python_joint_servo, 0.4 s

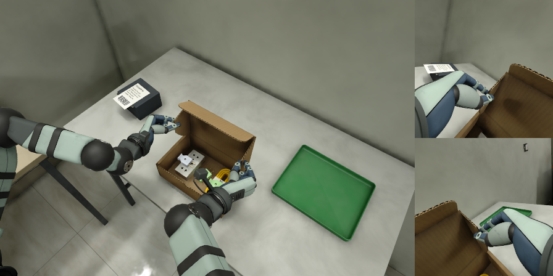R joints 126 23 64 107 66 47 75, 633 -100 175, 80 50 -32, 53 -85 1, 0, tips 14 34 105, 14 45 106, 5 38 52, -8 36 47. L joints 122 29 72 109 72 50 72, 625 125 178, 81 -49 -32, -51 -86 0, 0, tips 15 -34 104, 14 -46 105, 6 -38 53, -8 -37 47. Torso joints 568. Base. Camera 313 -243 769, 45 37 -81, 62 -78 -1
right.servo_j([2.206, 0.403, 1.110, 1.862, 1.152, 0.821, 1.301])
right.gripper.move(0.000)
right.move_thumb(0.014, 0.034, 0.105)
right.move_index(0.014, 0.045, 0.106)
right.move_middle(0.005, 0.038, 0.052)
right.move_ring(-0.008, 0.036, 0.047)
left.servo_j([2.127, 0.513, 1.252, 1.908, 1.264, 0.866, 1.265])
left.gripper.move(0.000)
left.move_thumb(0.015, -0.034, 0.104)
left.move_index(0.014, -0.046, 0.105)
left.move_middle(0.006, -0.038, 0.053)
left.move_ring(-0.008, -0.037, 0.047)
torso.move(0.568)
base.move(0.000, 0.000, 0.000)

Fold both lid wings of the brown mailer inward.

right.servo_j([2.254, 0.246, 1.024, 1.920, 1.328, 0.790, 1.661])
right.move_thumb(0.016, 0.049, 0.098)
right.move_index(0.017, 0.026, 0.097)
right.move_middle(0.005, 0.038, 0.053)
left.servo_j([2.208, 0.354, 1.113, 1.978, 1.427, 0.835, 1.654])
left.move_thumb(0.015, -0.048, 0.098)
left.move_index(0.017, -0.029, 0.097)
